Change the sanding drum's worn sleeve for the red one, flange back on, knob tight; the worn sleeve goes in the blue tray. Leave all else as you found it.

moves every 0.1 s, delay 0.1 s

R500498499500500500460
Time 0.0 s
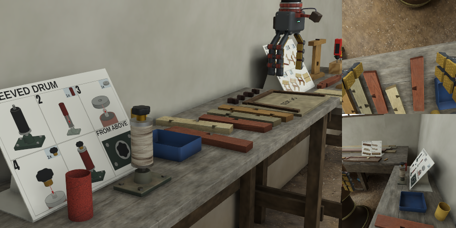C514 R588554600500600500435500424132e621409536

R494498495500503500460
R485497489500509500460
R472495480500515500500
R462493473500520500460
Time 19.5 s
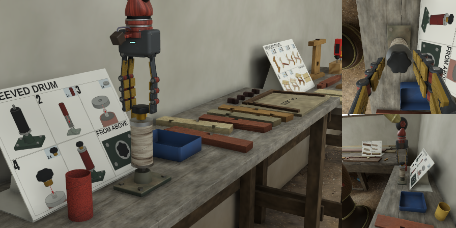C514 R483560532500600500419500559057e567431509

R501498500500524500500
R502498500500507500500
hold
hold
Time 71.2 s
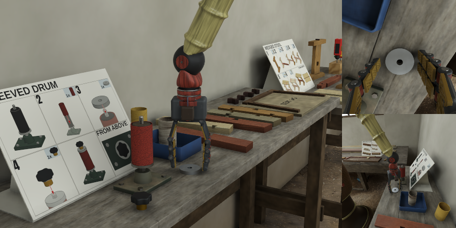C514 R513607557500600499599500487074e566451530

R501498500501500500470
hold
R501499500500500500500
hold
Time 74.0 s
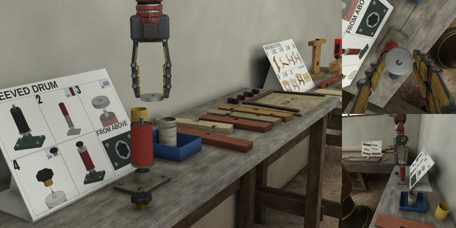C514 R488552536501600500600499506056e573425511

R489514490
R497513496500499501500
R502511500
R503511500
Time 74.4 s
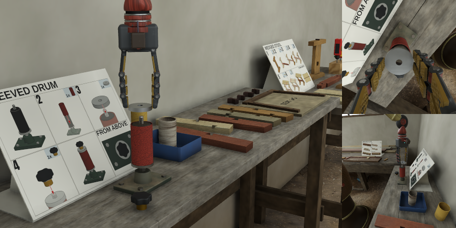C514 R483558533500600500600500508056e568430509

hold
R501501500
hold
hold
R502499500
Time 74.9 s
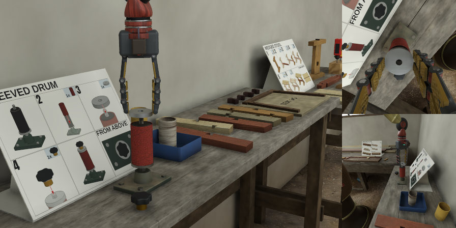C514 R483561533500600500600500508056e567432509

R502501501
R502503501
R501503501
R501501500
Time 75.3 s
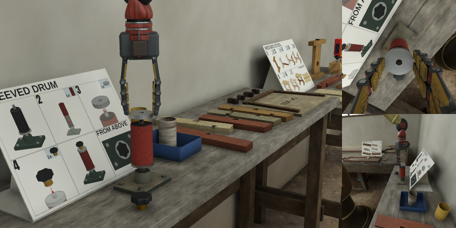C514 R483562533500600500600500508056e566432510

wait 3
R502498500
hold
hold
R502498500
hold
hold
R502502500
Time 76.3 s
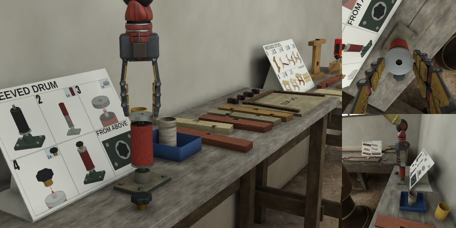C514 R483563533500600500600500508056e566433510

R502506500
R502509500
R501507500500500500518
R502504500
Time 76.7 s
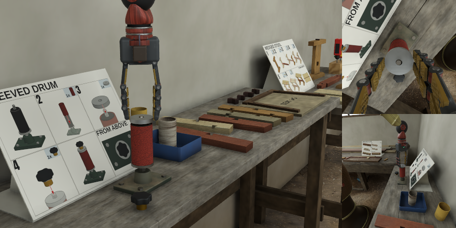C514 R483565533500600500600500508056e565434510

hold
hold
hold
R501498500
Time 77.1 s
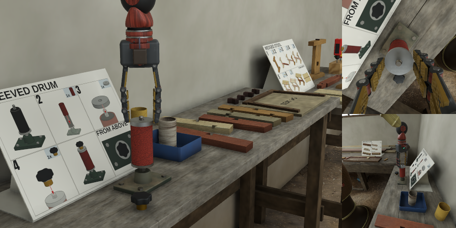C514 R483567533500600500600500508059e565435510

hold
hold
hold
hold
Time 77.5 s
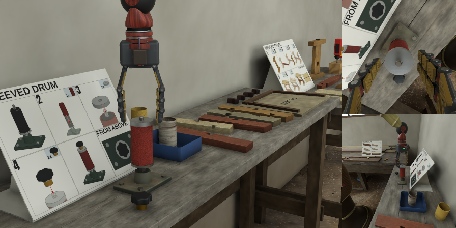C514 R483567533500600500600500508074e565435510

R502488500500497500500
R502477498500494500494
R501471491500492501500
R502475481500491500500
R502486468500489500500
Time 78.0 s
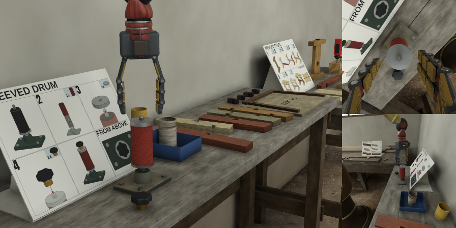C514 R483560532500600500599500514074e567431509

R502496458500488500500
R503505451499487500500
R503508450499486500500
R503518454500486500500
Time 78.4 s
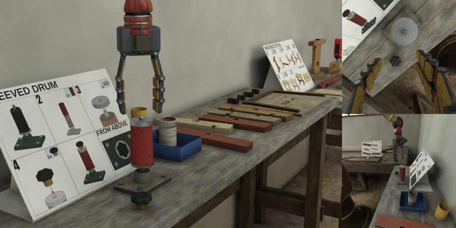C514 R483558516500600500595500530068e569428501

R504530461500486500500
R503542474499486500500
R502547486499486500500
R502549495499487500500
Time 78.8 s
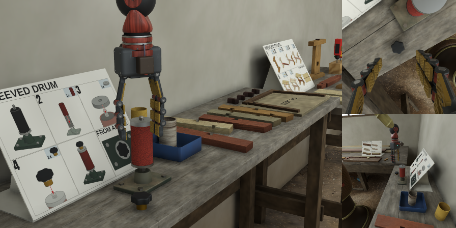C514 R484569500500600501587500549068e565432494

R502547499500487501500
R502537501500490501500
R503526501500493501500
R502512501500496501500
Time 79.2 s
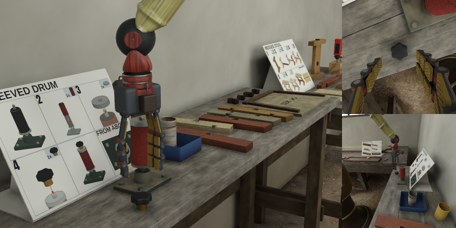C514 R484589499501600500577499563068e557444493

hold
R500498500
hold
hold
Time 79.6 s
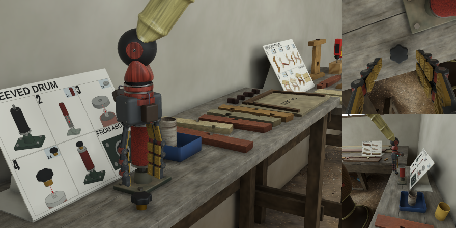C514 R484592499500600500575500566068e556446494

hold
hold
R501497501
Re492503502
hold
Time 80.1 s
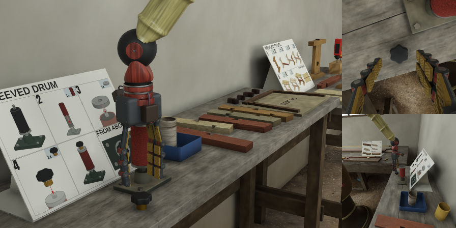C514 R484592499500600500575500566068e556446494

hold
hold
hold
R501511500
R501523500
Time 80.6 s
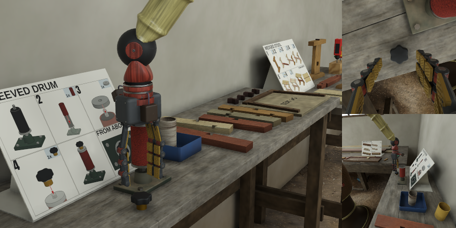C514 R484592499500600500575500566068e556446494

R502530500
R501525500
R502514500
R503504500
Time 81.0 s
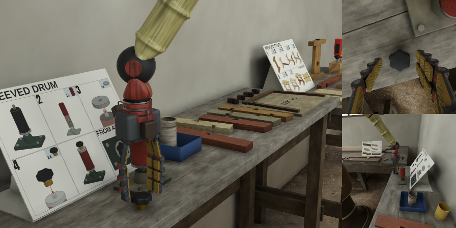C514 R484603499500600500575500566068e552453494

hold
R502498500500500500464
hold
hold
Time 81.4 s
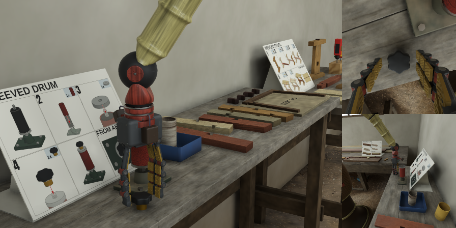C514 R484604499500600500575500566068e552454494

hold
hold
hold
hold
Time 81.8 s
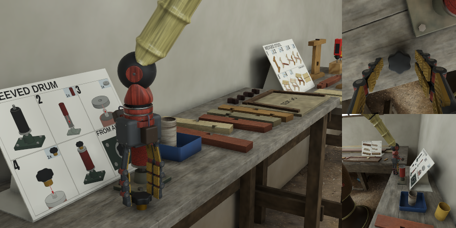C514 R484604499500600500575500566060e552454494

hold
hold
hold
hold
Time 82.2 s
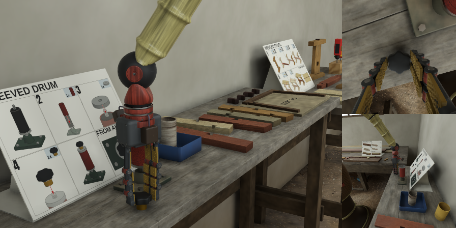C514 R484604499500600500575500566045e552454494

hold
R501486500500498500500
R501473500500497500500
R501456500500496501500
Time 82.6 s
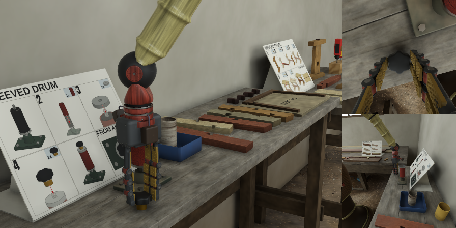C514 R484603499500600500575500567045e552453494

R503447500500495500500
R501441501500494500500
R500440501500494499500
R500441503499495499500
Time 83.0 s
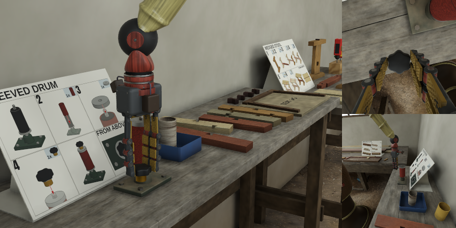C514 R484584499499600500570500571045e559440493

R500442507499495499500
R500446519500494499500
R500452530500494499500
R500464542500494500500
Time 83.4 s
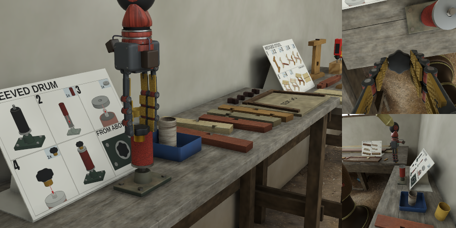C514 R484562502500600500564500577045e567428495

R500475550500494500500
R500485553500495500500
R499491550501495500500
R501502538501496500500
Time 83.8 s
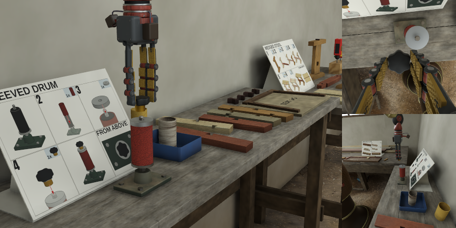C514 R483551521500600499558501581045e570425503

R502512525501496500500
R502517511
R501514504
R501507500
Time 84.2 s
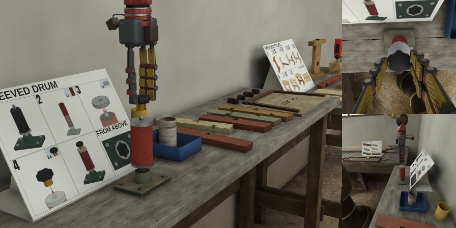C514 R483555532500600500554500584045e568428509

R502501500
hold
hold
hold
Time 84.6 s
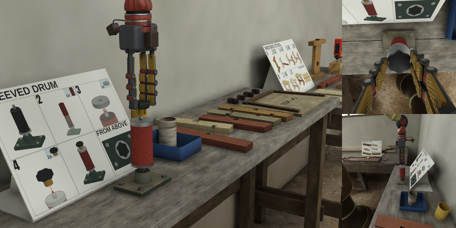C514 R483557533500600500554500584045e568429509

R501500499
R501502499
R501504500
R502503500500504500500
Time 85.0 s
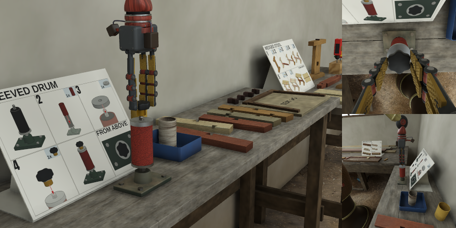C514 R483558532500600500554500584045e567430509

R502502500500523500500
R501500500500543500500
R501500500500556500500
R501500500500559500500
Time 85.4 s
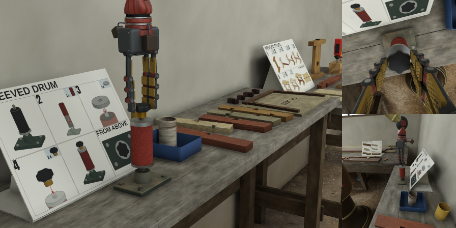C514 R483559532500600500576500565045e567431509

R501500500500559500500
R501500500500559500500
R501500500500559500500
R501500500500559500500
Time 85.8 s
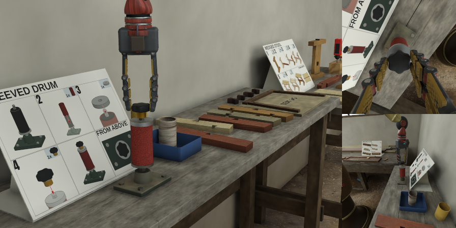C514 R483559533500600500600500490045e567431509

R501500499500560500500
R501500499500560500500
R501500499500559500500
R501500499500559500500
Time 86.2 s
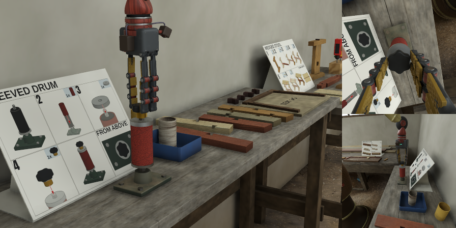C514 R483559533500600500560500420045e567431509

R501500499500559500500
R501500499500559500500
R501500499500559500500
R501500499500560500500
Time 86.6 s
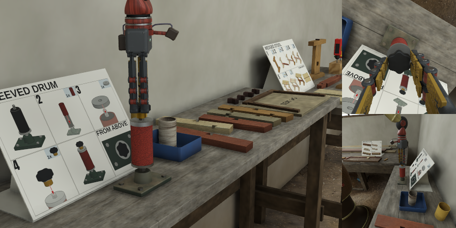C514 R483559533500600500484500401045e567431509

R501500499500560500500
R501500500500559500500
R501500500500559500500
R501500500500559500500
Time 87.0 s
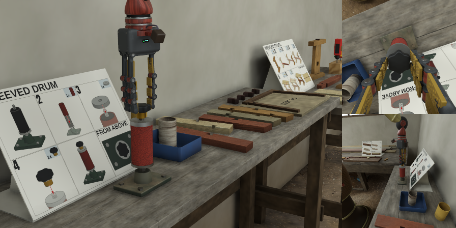C514 R483559533500600500417500445045e567431509

R500500500500559500500
R500500500500559500500
R501500500500559500500
R501500500500559500500
